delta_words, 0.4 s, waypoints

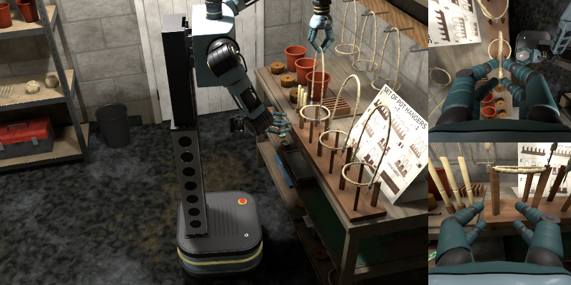R 247 1114 1659, 99 9 12, 12 0 -99, 50, tips 19 -33 131, 19 33 131, -19 33 131, -19 -33 131. L 371 751 1630, 1 99 -14, -100 0 -8, 3, tips 19 10 130, 19 -9 131, -19 -9 131, -19 9 131. Base. Camera 1931, -4 59 81, 100 7 0

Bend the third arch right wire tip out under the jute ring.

R open 1t500500500i500500500m500501500r500500500 L down 21 away 10 tipnear 2 close 3t500498499i500504498m500506498r500494498 B500500500
